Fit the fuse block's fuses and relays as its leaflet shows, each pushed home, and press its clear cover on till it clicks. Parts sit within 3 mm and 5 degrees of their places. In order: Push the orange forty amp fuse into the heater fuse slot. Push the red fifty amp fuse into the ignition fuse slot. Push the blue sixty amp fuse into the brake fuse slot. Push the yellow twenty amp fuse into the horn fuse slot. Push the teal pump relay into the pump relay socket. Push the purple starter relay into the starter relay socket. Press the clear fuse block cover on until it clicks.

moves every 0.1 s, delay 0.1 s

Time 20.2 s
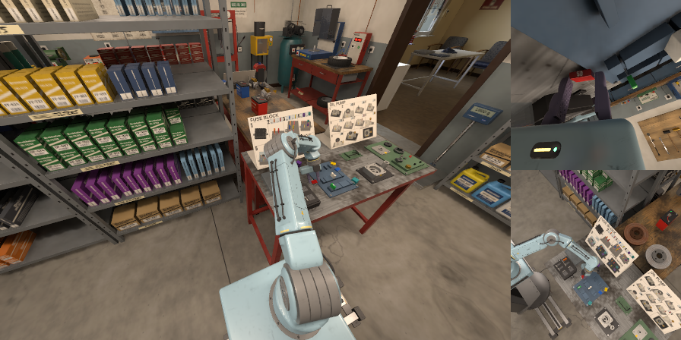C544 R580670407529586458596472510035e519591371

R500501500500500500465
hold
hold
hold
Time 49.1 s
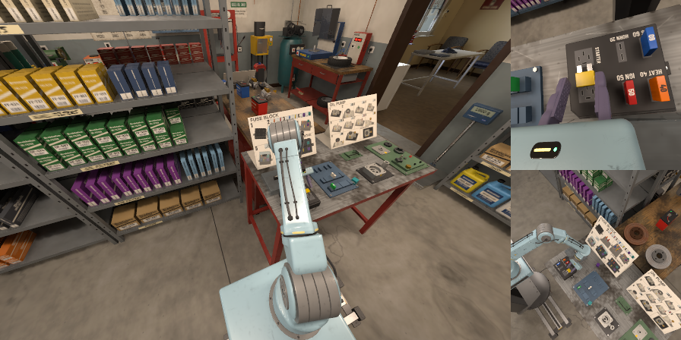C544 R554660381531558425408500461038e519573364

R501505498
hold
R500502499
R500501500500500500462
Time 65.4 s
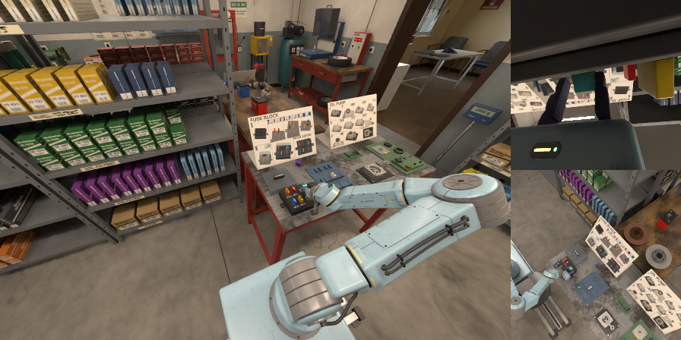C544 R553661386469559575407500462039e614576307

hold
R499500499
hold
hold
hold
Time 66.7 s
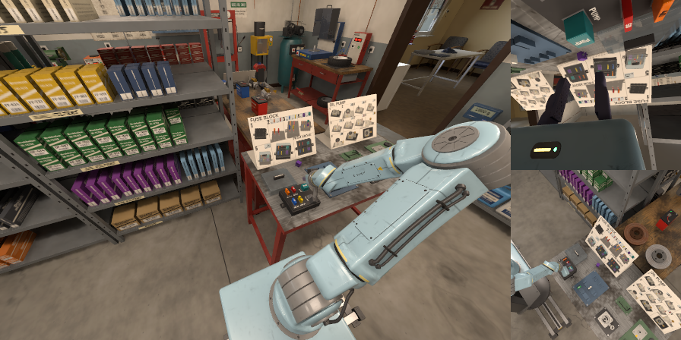C544 R554645388489574567401500484039e591547308

R503492505489514499500e445473513
R503496504490512500500
R502496504493510500500
R500497503494508499500
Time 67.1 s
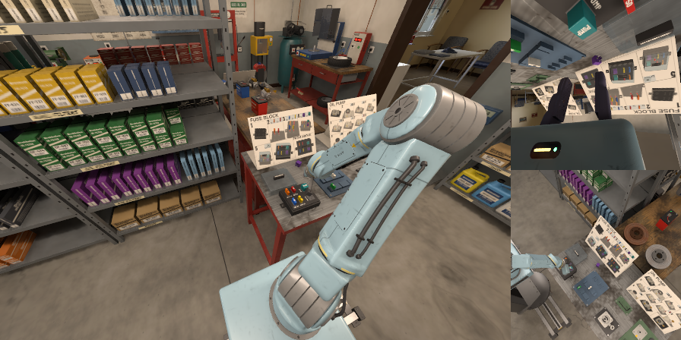C544 R556642390502583556400499504036e567533314

R502498502494507500500
R501498503496506500500
R501499502497505500500
R501500501497505500500
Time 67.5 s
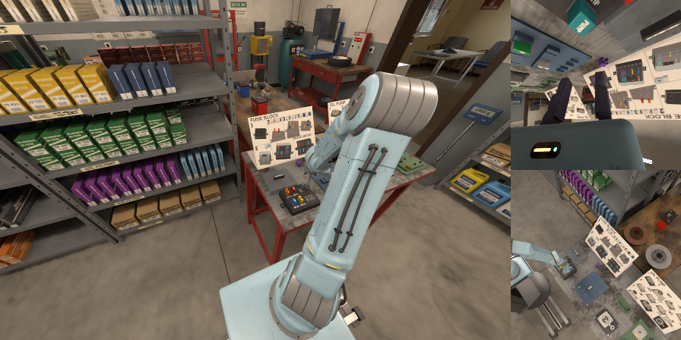C544 R556640391507587549401500514036e550530318

R500500502496505500500
R500499502496505501500
R501498502496506501500
R502499502496507501500
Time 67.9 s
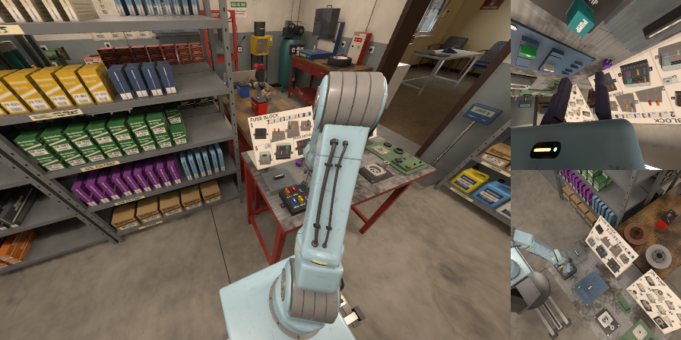C544 R556640392509589544402499522036e535529322

R502500503495509501500e469507512
R503499504492513502500e466510515
R503498506491518503500
R504498508489524504500
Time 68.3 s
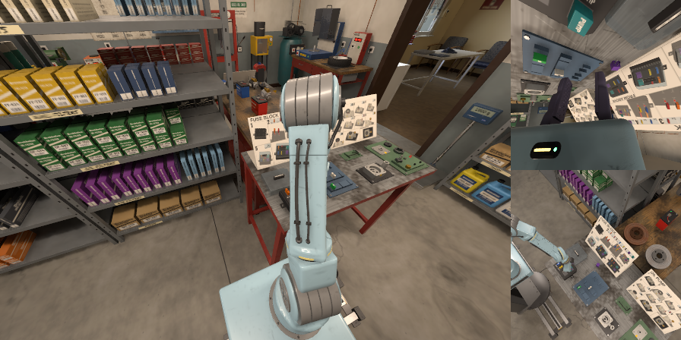C544 R557639394513593534407499538036e521532327

R503498510489528506500
R503498512490531507500
R504499513492533507500
R503500514494533507500
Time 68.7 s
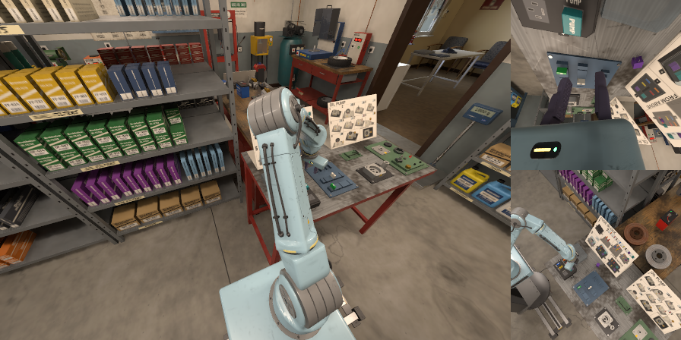C544 R558638398515598514432500573036e506542338

R502500514495534507500
R503501515497535506500
R503502515499534505500
R502502516500535504500e497526520
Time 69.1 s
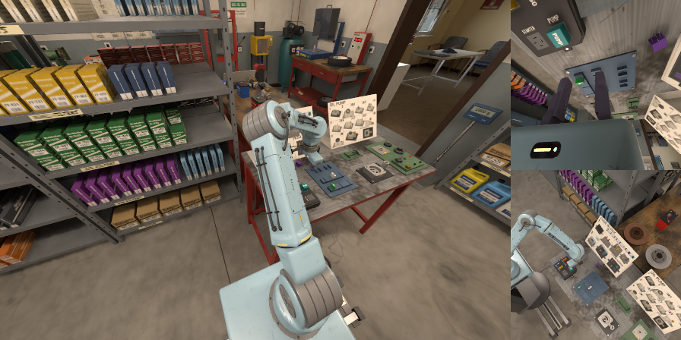C544 R559638404510599503471500596036e503553348

R502502516500534503500
R502503516500534501500
R504504515500534500500
R504504516500534500500
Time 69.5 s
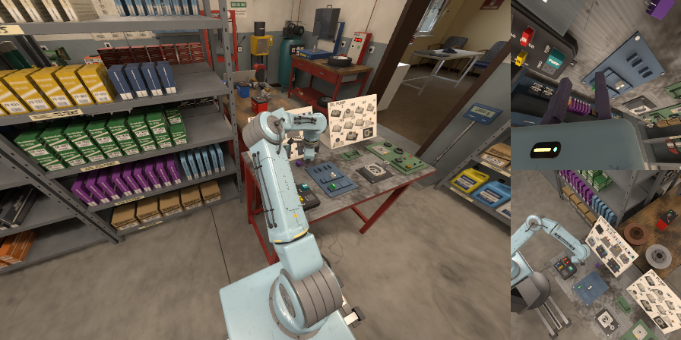C544 R560639411506600499523500597036e502564356

R503505516500534499500
R503505515499534498500
R502506515499534498500
R504506516498534498500
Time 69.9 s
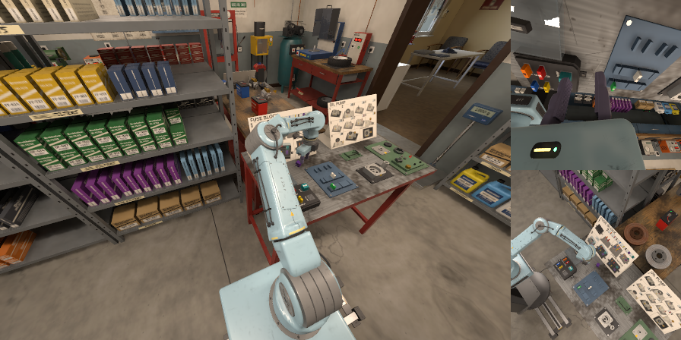C544 R561641419506600494574500568036e503576363

R503506515498534499500e511528514
R503507516498535499500e514528513
R502508515498533499500e516525511
R503508515498533499500
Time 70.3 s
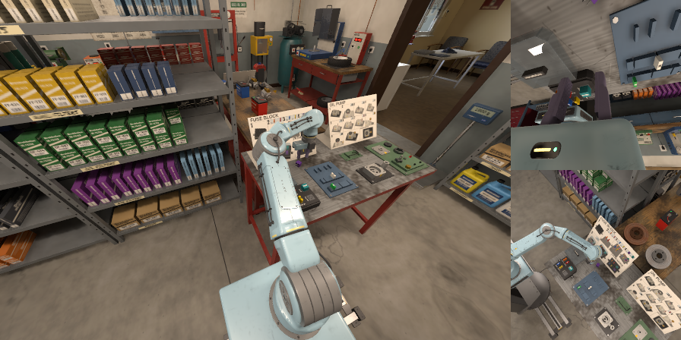C544 R562643425503599489596500528036e508588369

R502509516498534500500
R502510516499533500500
R503512515500534500500
R503514516500534500500
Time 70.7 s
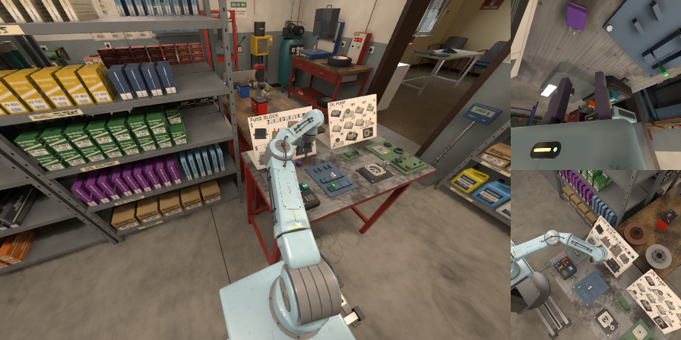C544 R563648433497599486596499472036e517598373

R502517515501531500500
R502521513501527499500
R500522509501520499500e506523503
R501520505501510499500e501519502
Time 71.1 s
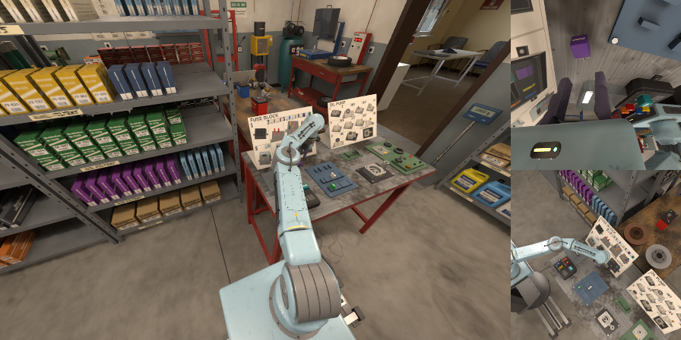C544 R564655438492599488577499436036e525607375

R500513502501503500500e498511500
Re499503500
hold
hold
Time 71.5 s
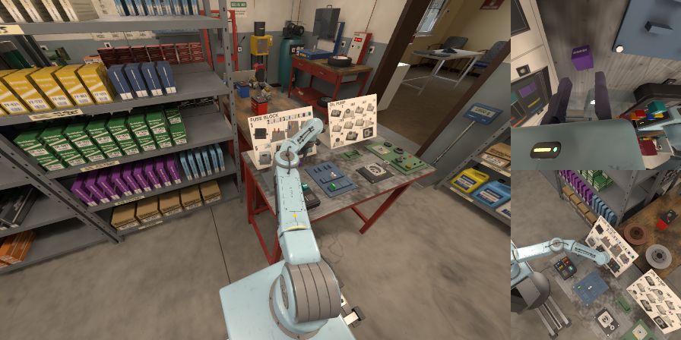C544 R564660439491599490571499429036e526612375

hold
R500509501501499499500
R500518501502498499500
R500522501
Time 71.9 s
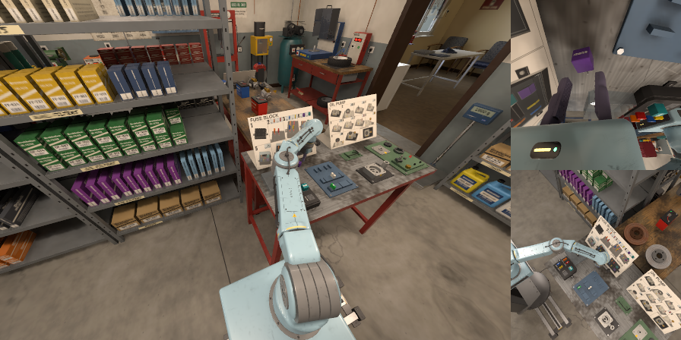C544 R564663440492599491571500430036e525613376

R500521501501499500500
R500518500
R499514500
R499510500
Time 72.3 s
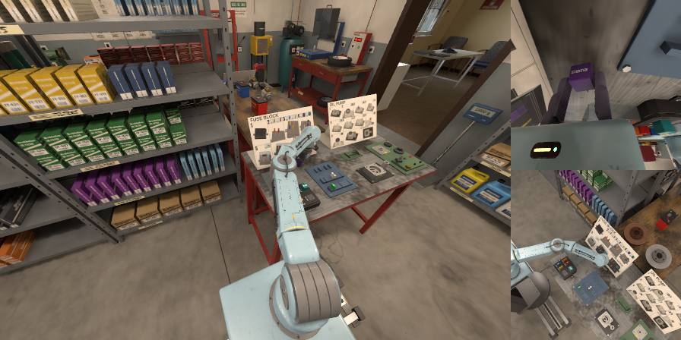C544 R564671440492599492572500431036e524618376

R500507500
R500504500
R500502500
R500501500
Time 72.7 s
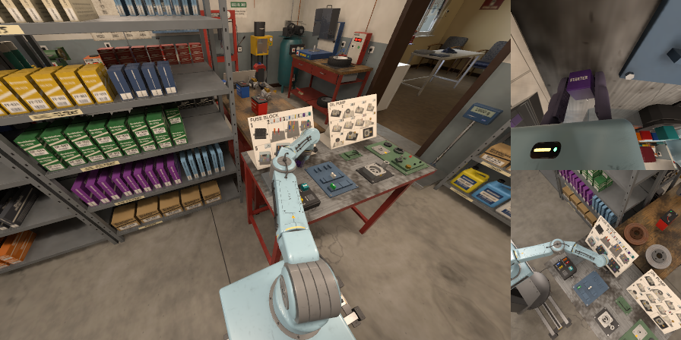C544 R564674440492599492572500431036e524620376

R500501500500500500464
hold
hold
hold
hold
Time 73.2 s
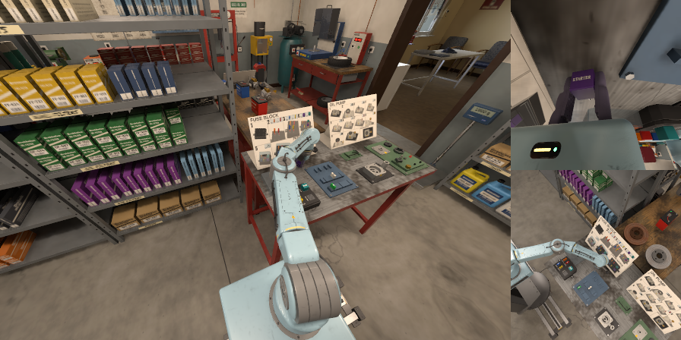C544 R564674440492599492572500431027e524620376

hold
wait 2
R500493500
R500483499500499500500e497494500
R500469494501496500500e490483499
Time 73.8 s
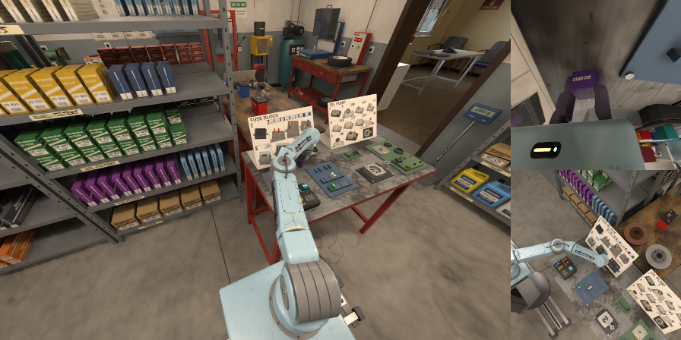C544 R564673440492599492572500431027e524619375

R500461488501491499500e484473499
R501463479503484498500
R502469471504478497500
R501479467506477496500
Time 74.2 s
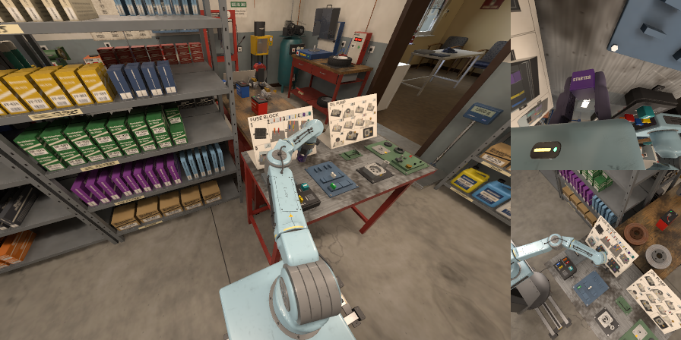C544 R564658434494600494581501442027e515609374

R501486466509477495500
R501492466513477495500e459482486
R501495467515478496500e465484486
R501496468518480497500
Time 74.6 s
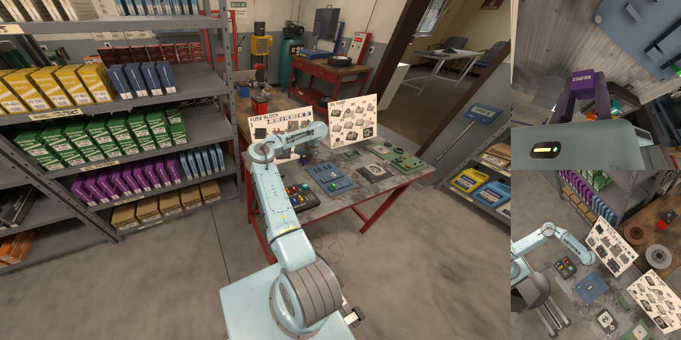C544 R565651422501600505595501469027e498599369

R500497470520482498500
R500499472521484499500
R500500475521486500500
R499500478521488501500e508478495
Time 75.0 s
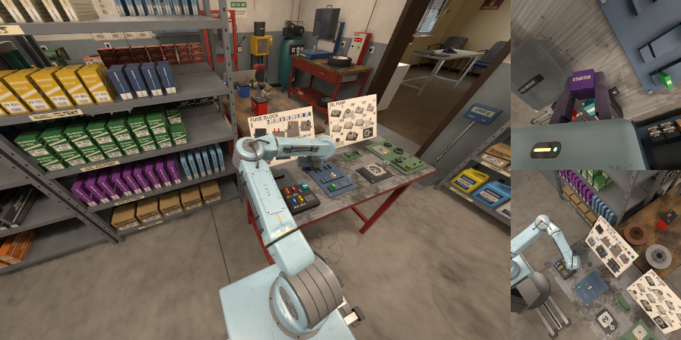C544 R565650407499593537600501501027e490589363

R499499479521489502500e516479498
R499499480521490503500
R500499482520491504500
R499500482520492504500
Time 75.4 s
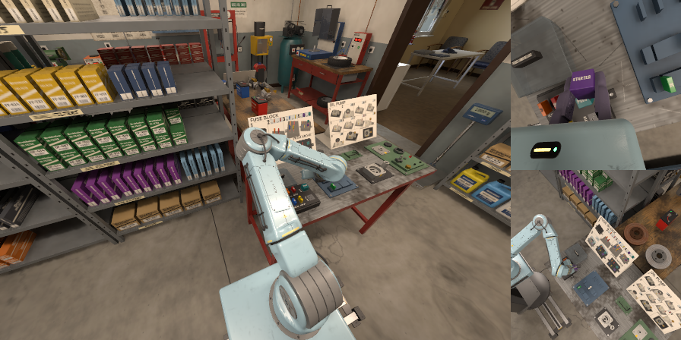C544 R565650397489577563598500517027e496579362

R499500482521493505500
R499500483520493506500
R500500484520494506500e562488500
R500501484520494506500e566493498
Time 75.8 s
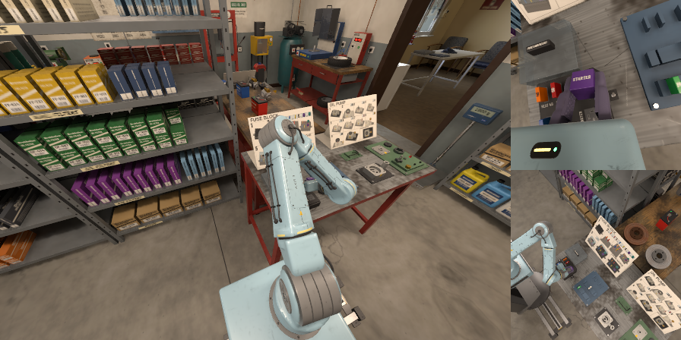C544 R564650389477553581596500528027e517570362

R500501484520494507500e572498495
R501502485519495507500e574503492
R500505487517496506500e571507488
R500507489513496505500e560511488
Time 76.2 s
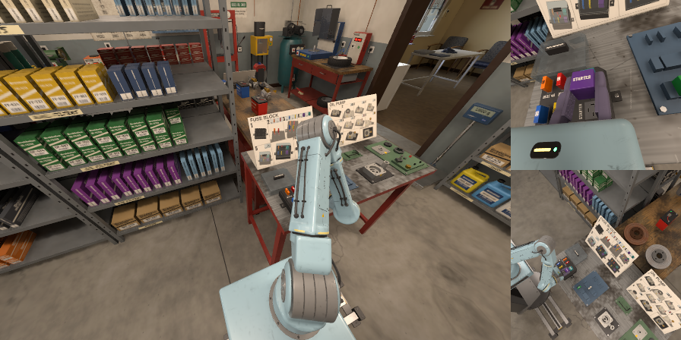C544 R564651382467526591594500534027e546568361

R501509493508497504500
R500508497504498502500
hold
hold
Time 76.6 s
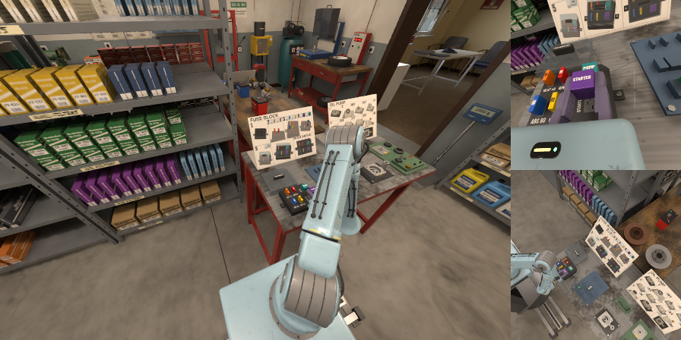C544 R564654379463511592593500537027e565573357

R499501500
hold
R500503499
R501507497499500500500
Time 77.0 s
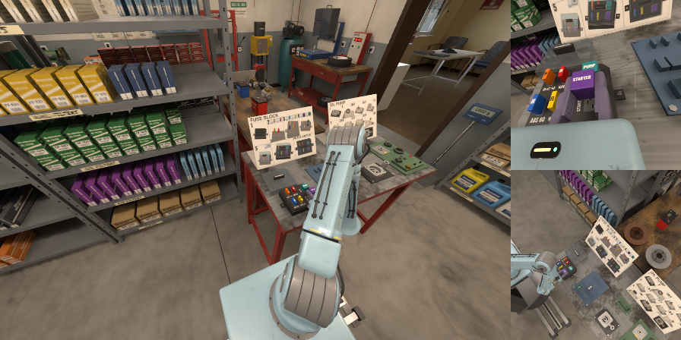C544 R564655379462511592593500538027e565573357

R501511497
R500513499
R500513500
R500511500
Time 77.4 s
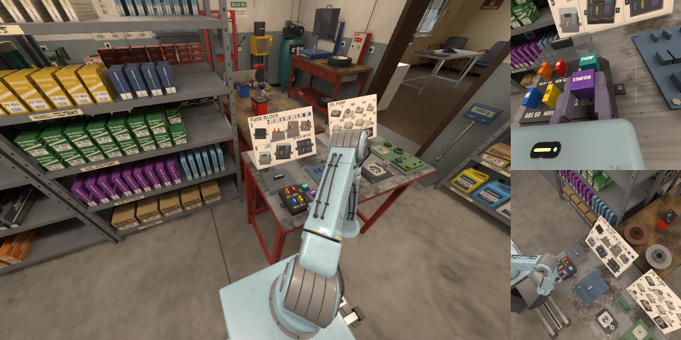C544 R564658378462512592593500538027e568577358

R500508500
R499506500499500500500
R499505500
R499506500
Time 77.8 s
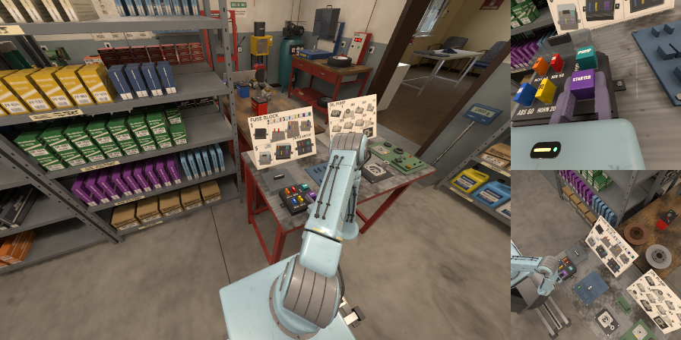C544 R564661378462511592593501538027e569580358

R499506500
R499507500
hold
hold
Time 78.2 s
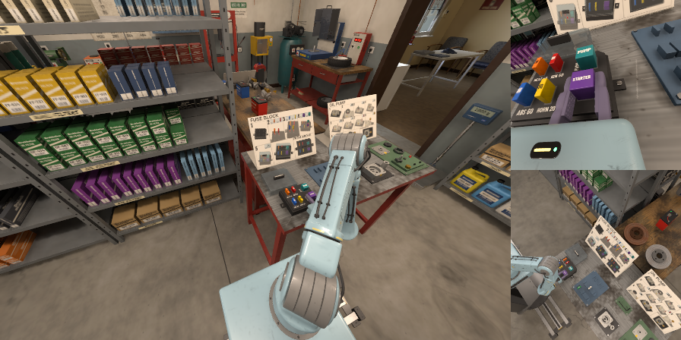C544 R564662379463511592593501538027e570580359

hold
hold
R500499500
R500497500499500499512
R501496501
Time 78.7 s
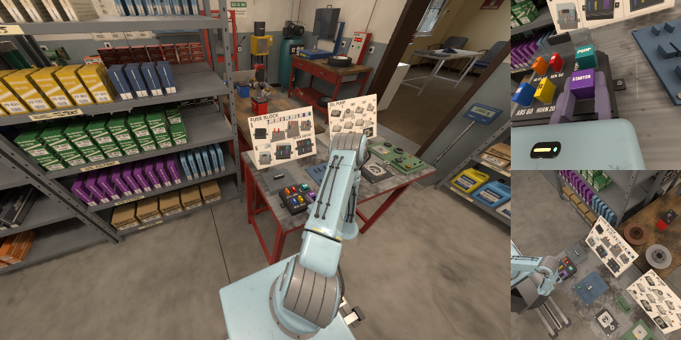C544 R564662378463512592593501538027e569580358

R502496501
R503499501
R503500501
hold
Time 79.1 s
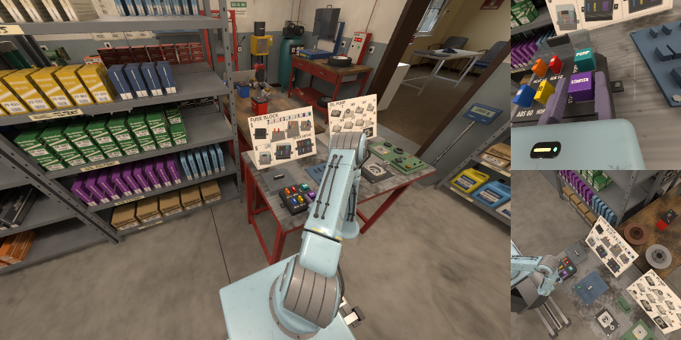C544 R565661379463512592593501537039e568579358

R500500500
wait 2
R501493497
R503484493500499500500
R504471487500498499500
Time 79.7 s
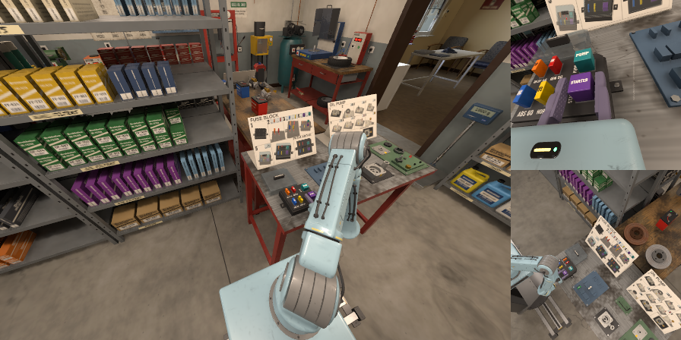C544 R566660378463512592593501538039e568578357

R502462485499494499500
R493457487498485499500
R484458493496477498489
R477466501494472495500
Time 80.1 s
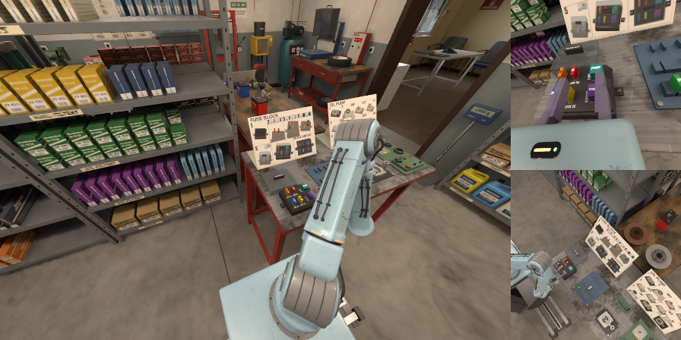C544 R565644373453514587588500548039e565562350

R472478507492469492500e457478498
R470487512490469488500
R471493514490471485500
R473497514490473483500
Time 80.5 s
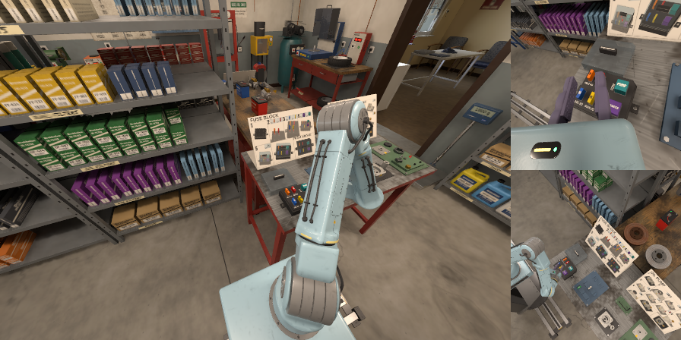C544 R554633375423530556559500581028e547550347

R474500515491475480500
R475502516492477476500
R478504515494480474500
R480505516496482473500
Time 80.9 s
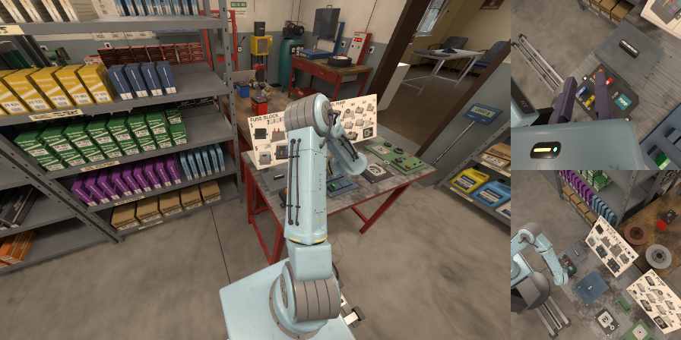C544 R543633381422560519524500597028e526549348

R480506517497483471500e439510497
R481508517499484470500e437515496
R483508518501485469500e437518493
R485509518503487468500e436523490
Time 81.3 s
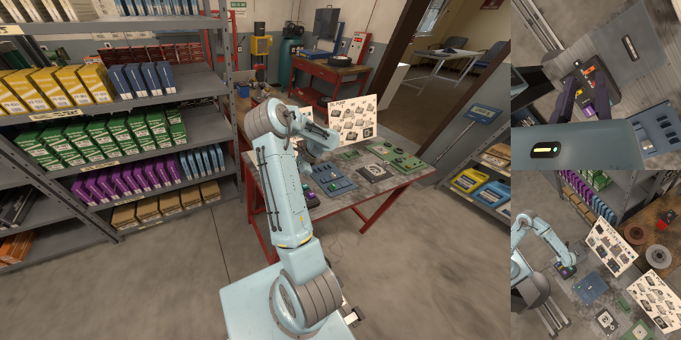C544 R535635388452588499498500600028e501552346

R486509518504488468500e436530488
R487510517505490468500
R489510518507491467500
R489511518509491467500
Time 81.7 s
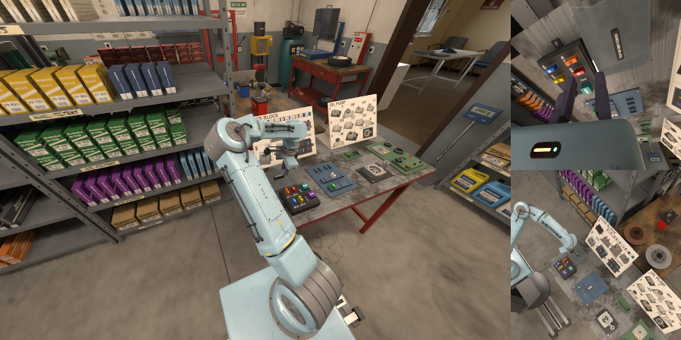C544 R529638395492600498481500598028e474564341

R491513518509492468500
R493518517509494471500e454565485
R495522514508495477500e466564489
R500521508505497486500
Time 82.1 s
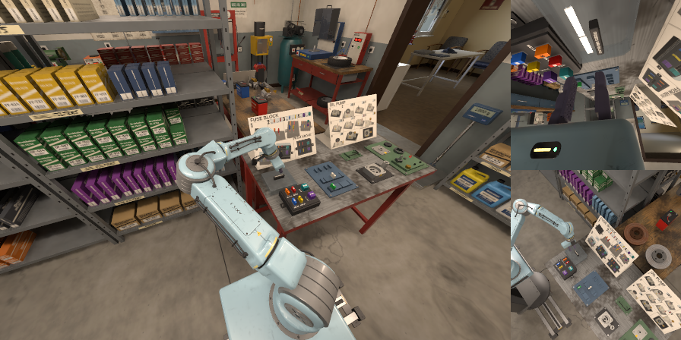C544 R525642404539591513468500595028e452588334

R503518503502499494500
R503510501
hold
hold
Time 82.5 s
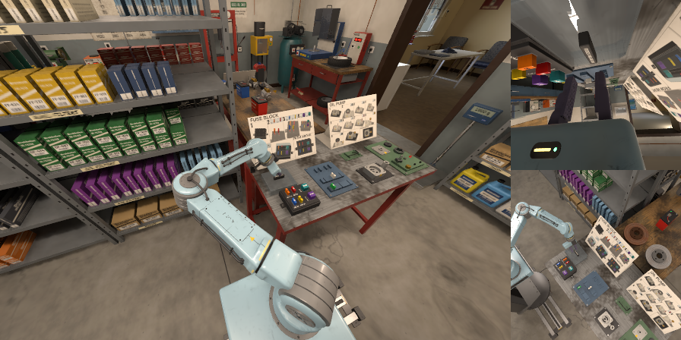C544 R524650407553582520465500594028e447601333

hold
R502502501
R503504503500501499500
R503508504
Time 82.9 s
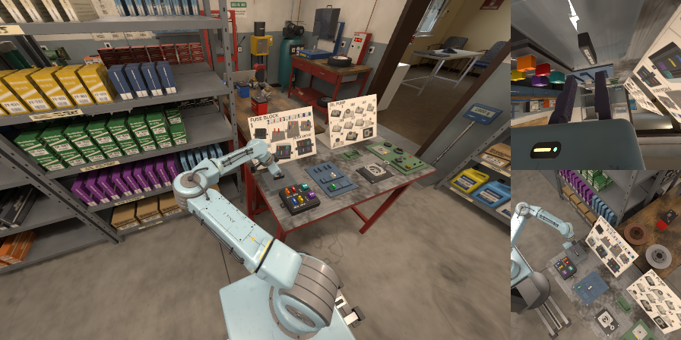C544 R525651407554582520465500594028e447601333

R503512504
R504515503
R505517503
R505515502
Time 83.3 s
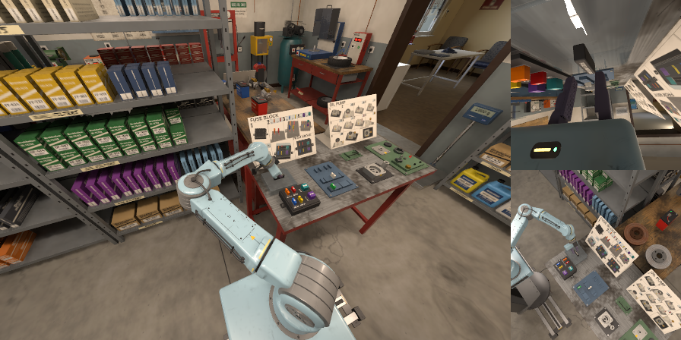C544 R526655409554582519466500594028e448605336

R504512501
R502509500
R501507500
hold
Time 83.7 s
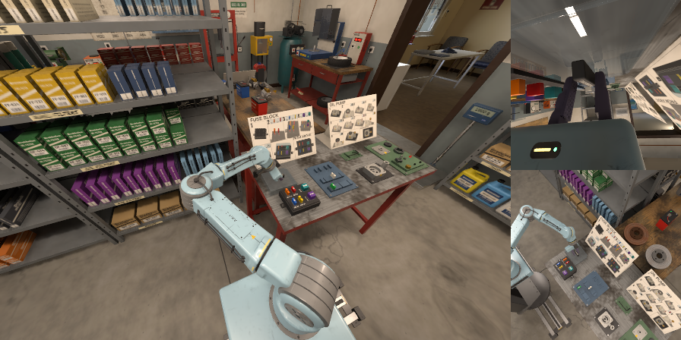C544 R528661409554582519466500594028e449608337

R501502501
R500501501500500500472
hold
hold
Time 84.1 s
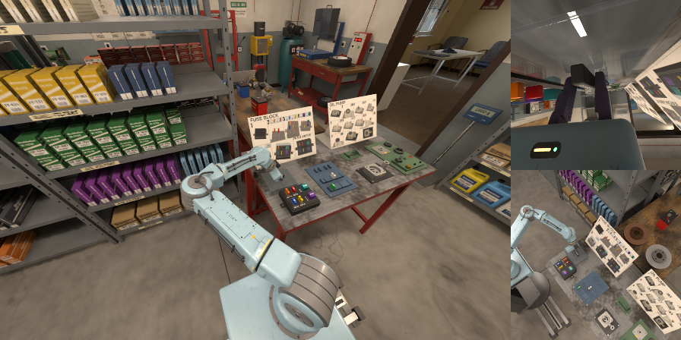C544 R528662409554582519466500594028e449609338

hold
hold
hold
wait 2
R500494500
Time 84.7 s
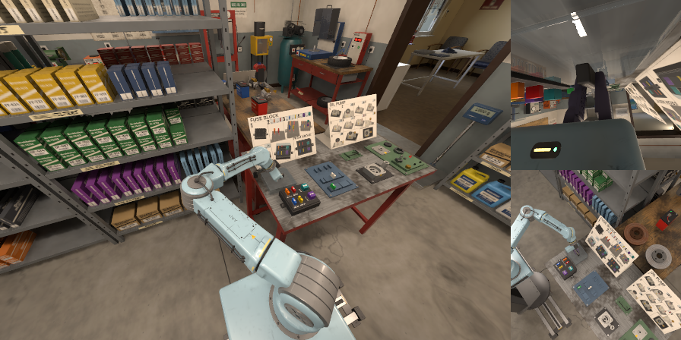C544 R528662409554582520466500594013e449609337

R500486499
R501474498e500485497
R502465498e501478496
R505459494e502472495
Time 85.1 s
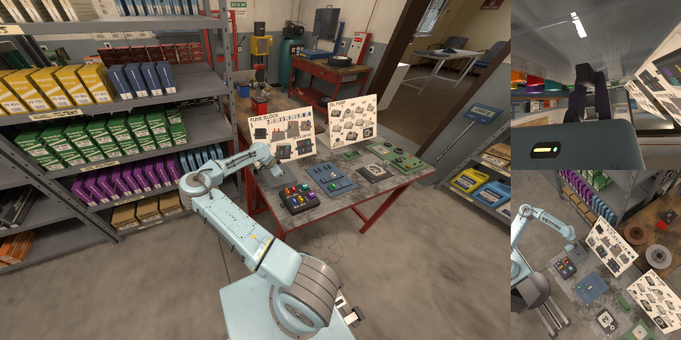C544 R528654409554582520466500594013e449605337

R510458489500499500500e502469493
R515463481e503468491
R520471474500499500500e503468489
R524479469500498500500e504471490
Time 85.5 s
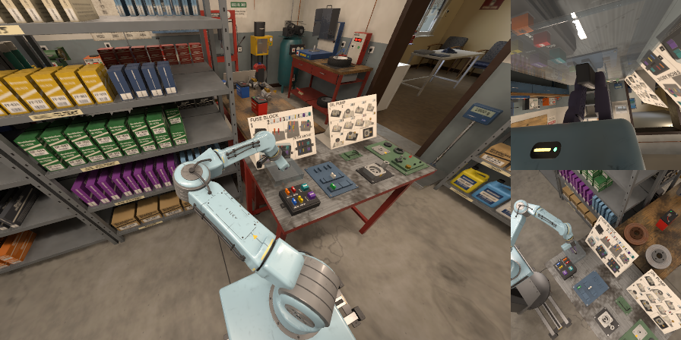C544 R533637403554582520465500593013e450592334

R526489466500498501500e505475492
R527498465
R527505465499499500500
R522514471499499500500
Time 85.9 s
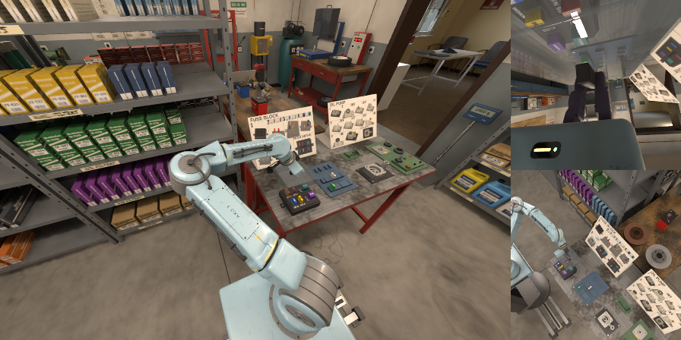C544 R545634388553582522462500593013e452580330

R516519479
R508518488
R502513496
R500506499
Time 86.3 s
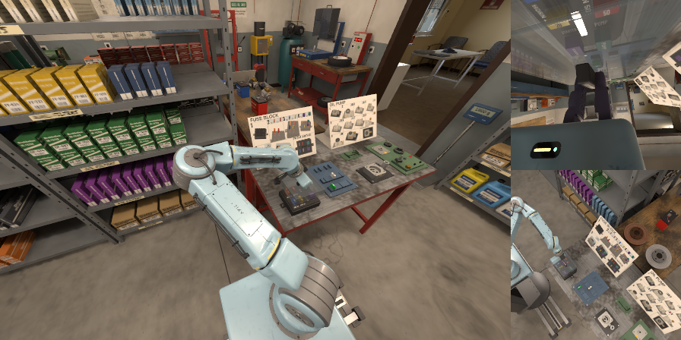C544 R551641380553582521462501592013e455576331

R500502500
hold
hold
R500502500
R500507499500500499500
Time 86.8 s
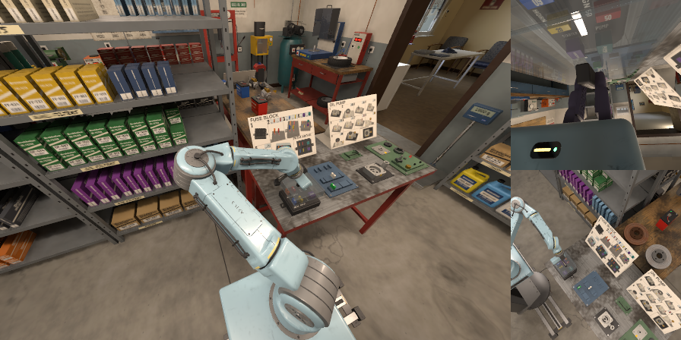C544 R551642380553582521462501592013e455577332

R500512500
R500515500
R500516500
R500516500
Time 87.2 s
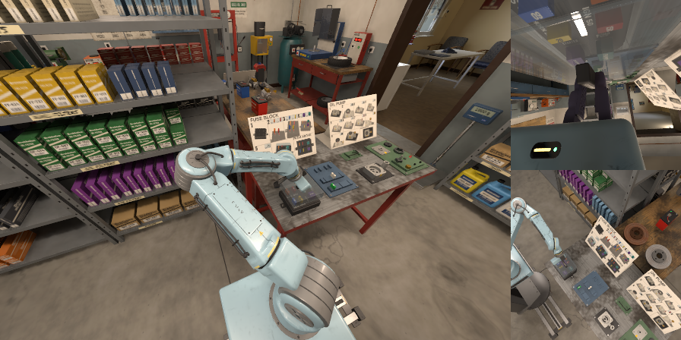C544 R551647380554582521462501592013e455579333

R500514499
R500512499
R499512500
R499511500
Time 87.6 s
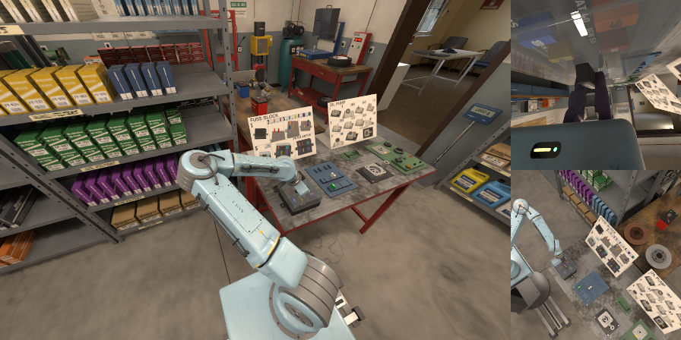C544 R551653380554581521462501593013e455583336

R499512501
hold
hold
R499511501
